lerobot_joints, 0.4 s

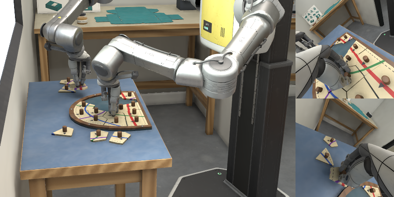R joints 92 27 -105 55 -74 104 -12, 638 -135 58, 0 0 -100, -61 -79 0, 6, tips 17 39 134, 26 61 136, 6 62 135, -11 45 65. L joints 55 44 -50 97 101 -78 -57, 597 112 30, 0 0 -100, 38 93 0, 9, tips 16 -36 134, 26 -63 136, 7 -60 135, -11 -45 64. Torso joints 660. Base. Camera 1172 1552 679, -41 -84 -36, -90 44 1
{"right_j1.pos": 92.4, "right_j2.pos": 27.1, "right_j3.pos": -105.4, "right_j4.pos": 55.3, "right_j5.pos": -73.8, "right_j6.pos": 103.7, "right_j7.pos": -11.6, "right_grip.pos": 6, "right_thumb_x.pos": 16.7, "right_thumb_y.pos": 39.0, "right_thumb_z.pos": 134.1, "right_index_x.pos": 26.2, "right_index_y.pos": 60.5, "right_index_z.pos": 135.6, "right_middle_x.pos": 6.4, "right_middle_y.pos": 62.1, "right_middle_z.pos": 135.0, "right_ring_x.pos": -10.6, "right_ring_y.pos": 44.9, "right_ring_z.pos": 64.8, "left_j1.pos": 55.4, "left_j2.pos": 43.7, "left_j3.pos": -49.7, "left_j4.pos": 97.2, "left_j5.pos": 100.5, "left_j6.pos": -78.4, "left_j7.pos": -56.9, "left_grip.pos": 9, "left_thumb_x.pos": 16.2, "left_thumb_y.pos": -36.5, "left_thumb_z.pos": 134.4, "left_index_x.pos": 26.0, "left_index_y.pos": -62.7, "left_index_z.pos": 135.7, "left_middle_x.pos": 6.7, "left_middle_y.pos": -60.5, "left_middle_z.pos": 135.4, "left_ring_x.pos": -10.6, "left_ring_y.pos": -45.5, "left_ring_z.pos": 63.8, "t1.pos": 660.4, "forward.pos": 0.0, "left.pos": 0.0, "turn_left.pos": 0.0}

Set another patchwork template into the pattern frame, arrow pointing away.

{"right_j1.pos": 96.9, "right_j2.pos": 28.5, "right_j3.pos": -105.9, "right_j4.pos": 69.4, "right_j5.pos": -82.0, "right_j6.pos": 99.3, "right_j7.pos": -21.3, "right_grip.pos": 0, "right_thumb_x.pos": 16.6, "right_thumb_y.pos": 43.9, "right_thumb_z.pos": 132.3, "right_index_x.pos": 25.5, "right_index_y.pos": 57.8, "right_index_z.pos": 134.6, "right_middle_x.pos": 6.4, "right_middle_y.pos": 59.1, "right_middle_z.pos": 134.0, "right_ring_x.pos": -10.6, "right_ring_y.pos": 44.8, "right_ring_z.pos": 64.4, "left_j1.pos": 56.3, "left_j2.pos": 44.5, "left_j3.pos": -48.8, "left_j4.pos": 98.1, "left_j5.pos": 101.5, "left_j6.pos": -79.2, "left_j7.pos": -55.4, "left_grip.pos": 28, "left_thumb_x.pos": 15.1, "left_thumb_y.pos": -26.8, "left_thumb_z.pos": 134.4, "left_index_x.pos": 25.9, "left_index_y.pos": -73.7, "left_index_z.pos": 135.6, "left_middle_x.pos": 6.8, "left_middle_y.pos": -73.3, "left_middle_z.pos": 135.3, "left_ring_x.pos": -10.6, "left_ring_y.pos": -44.3, "left_ring_z.pos": 69.0, "t1.pos": 660.4, "forward.pos": 0.0, "left.pos": 0.0, "turn_left.pos": 0.0}
